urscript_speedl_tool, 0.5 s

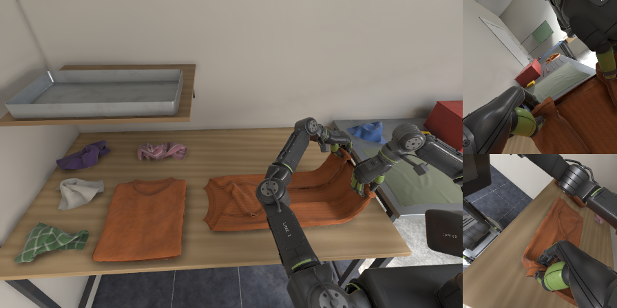R 468 629 552, 28 96 1, -96 28 -5, 1, tips 15 44 122, 20 60 125, 4 60 125, -13 56 122, -28 57 109. L 447 630 745, 39 92 7, -91 40 -15, 0, tips 16 -45 121, 20 -61 126, 4 -59 125, -12 -53 121, -28 -55 109. Base. Camera 777, 1 65 76, 100 -1 0

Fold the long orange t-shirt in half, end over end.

speedl(in_tool([0.002, 0.021, -0.058, 0.19, 0.00, 0.00]), a=5) # right
rq_move(255) # right
set_thumb([0.000, 0.000, 0.000]) # right
set_index([0.000, 0.000, 0.000]) # right
set_middle([0.000, 0.000, 0.000]) # right
set_ring([0.000, 0.000, 0.000]) # right
set_little([0.000, 0.000, 0.000]) # right
speedl(in_tool([0.002, 0.014, -0.060, 0.45, 0.01, -0.01]), a=5) # left
rq_move(255) # left
set_thumb([0.000, 0.000, 0.000]) # left
set_index([0.000, 0.000, 0.000]) # left
set_middle([0.000, 0.000, 0.000]) # left
set_ring([0.000, 0.000, 0.000]) # left
set_little([0.000, 0.000, 0.000]) # left
set_base([0.000, 0.000, 0.000])
